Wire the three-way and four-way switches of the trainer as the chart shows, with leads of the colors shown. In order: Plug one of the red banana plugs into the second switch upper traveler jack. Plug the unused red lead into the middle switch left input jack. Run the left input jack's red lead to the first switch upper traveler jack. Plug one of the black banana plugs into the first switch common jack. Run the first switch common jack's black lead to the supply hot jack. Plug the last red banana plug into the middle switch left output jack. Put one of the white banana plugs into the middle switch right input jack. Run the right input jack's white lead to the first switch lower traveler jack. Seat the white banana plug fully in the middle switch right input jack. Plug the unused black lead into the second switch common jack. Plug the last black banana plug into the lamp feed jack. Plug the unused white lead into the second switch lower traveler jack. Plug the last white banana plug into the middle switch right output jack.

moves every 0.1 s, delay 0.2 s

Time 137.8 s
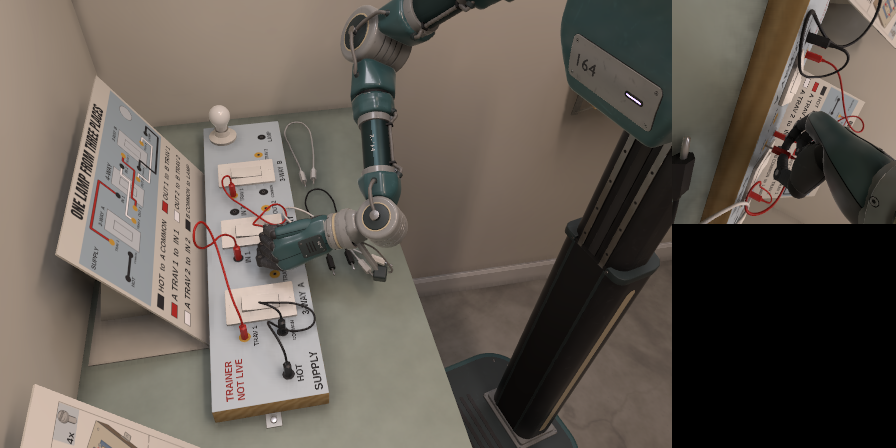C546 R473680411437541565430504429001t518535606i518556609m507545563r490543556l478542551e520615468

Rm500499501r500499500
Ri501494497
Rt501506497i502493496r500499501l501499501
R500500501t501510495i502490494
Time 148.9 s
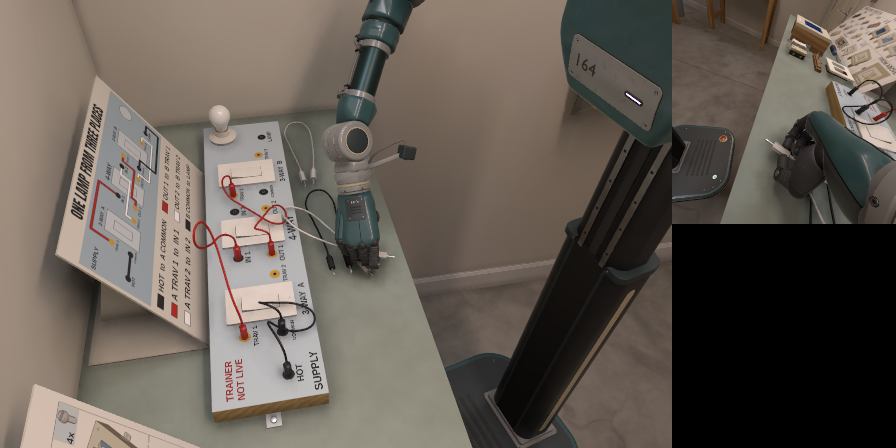C546 R521692413525597499496500400001t517534606i518557608m507544567r491541559l479540554e532596497

R502484499
R502490499
Rm500501499r500502499l500501500
hold
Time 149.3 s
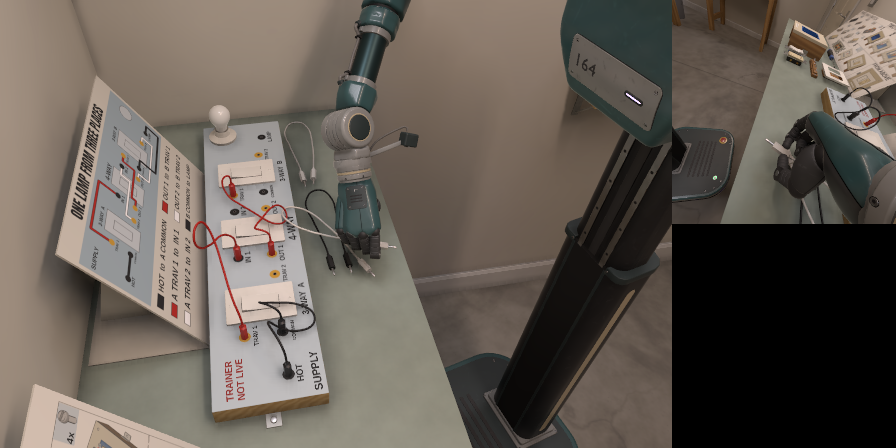C546 R522686413525597499496500400001t517535606i519557607m507544564r490541557l479541552e532592499

hold
R500493500
R498485501501501502500
R490474504502501507500
R481467507504501512500
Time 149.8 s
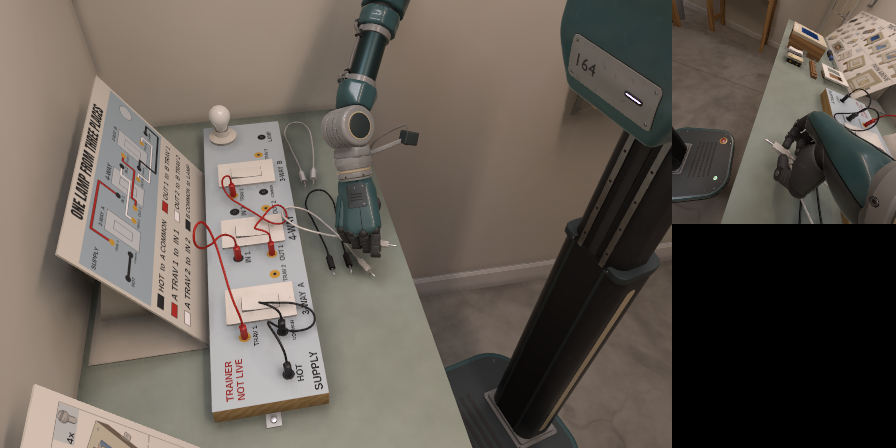C546 R521684413525597499496500400001t517535606i519557607m507545564r490543557l478542552e532590500

R471466511505503517500
R463469513505504519500
R458476515505505520500
R457483515506507521500
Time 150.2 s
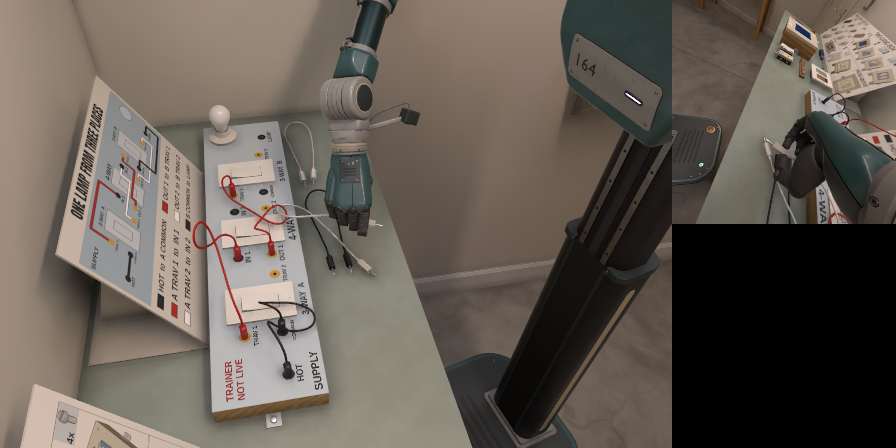C546 R510672417505600504492505400001t517535606i519557607m507545564r490543557l478542552e532578505

R460489515505508520500t502505498
R462492513505508518500l500500499
R463494513505508518500t502506497i501495498m500500499
R463496513504509518500t502507497i501494498r500500499
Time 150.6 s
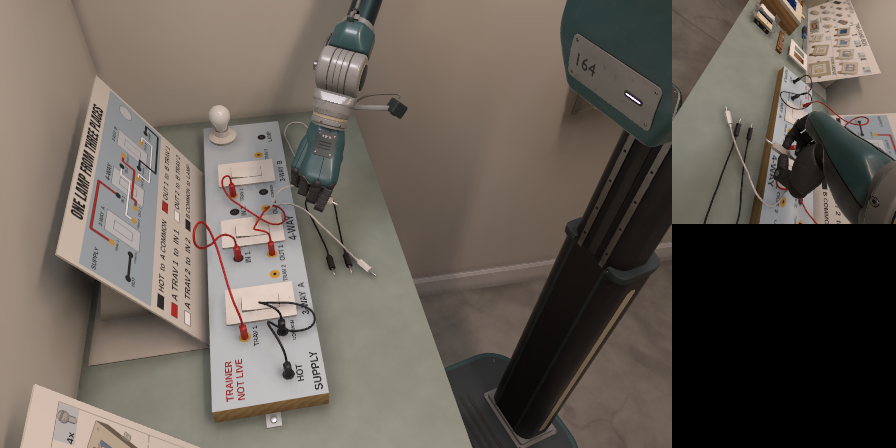C546 R491665424478597513479508403001t518535606i519557607m507545564r490543557l478542552e533574506

R461498514504511518500t501508496i501493497
R458499515505512519500t501509496i501492497
R454501516506513521500t501510495i501492496
R453505516506514522500
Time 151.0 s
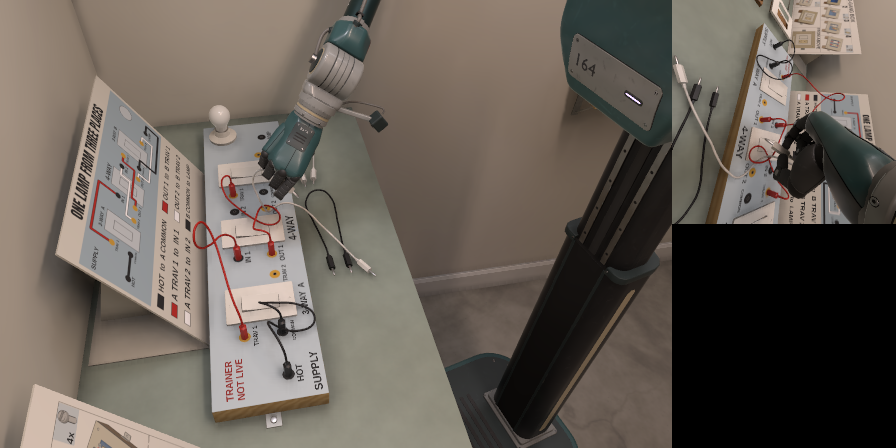C546 R473664431457587524463507407001t518535606i519557608m507545563r490543556l478542551e534579506

R458514514505513519500t502510495i501492496e503541485
R467521511505510515500e503541482
R479522506503506510500e503532485
R490517503
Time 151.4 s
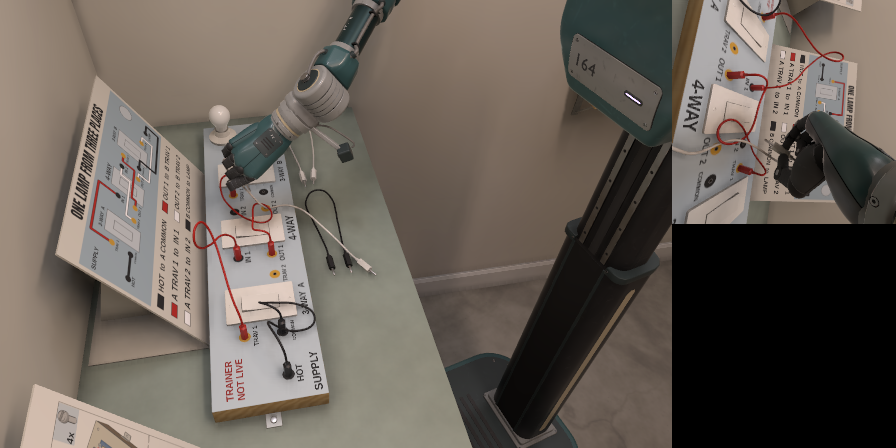C546 R453667438441571539445501417000t517536606i519556608m507545563r490543556l478542551e535595500

R498509501t502508496i501493497
R501503500t502505498i501496498
Rt502504498
hold
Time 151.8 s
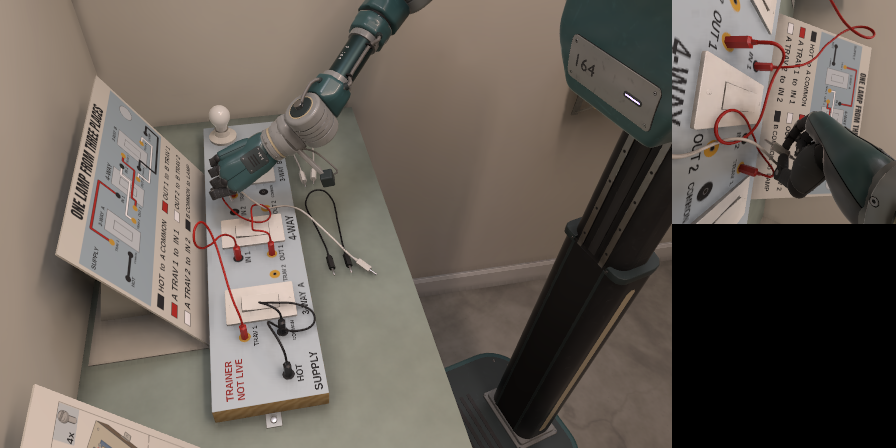C546 R449673440439566543442498419000t518535606i518557608m507545563r490543556l478542551e535600497

Rt501505498
Rm500500501
hold
hold
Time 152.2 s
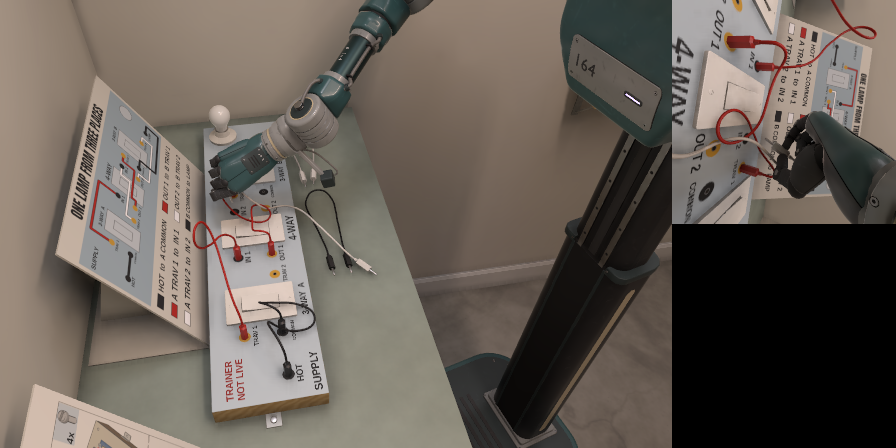C546 R449673440438566543442498419001t518535606i519557608m507545563r490543556l478542551e535600497

R500505502505498500500
R499512504510496500500
R498516502510496500500
R497515499507496500500t500505498r500500501l501500501
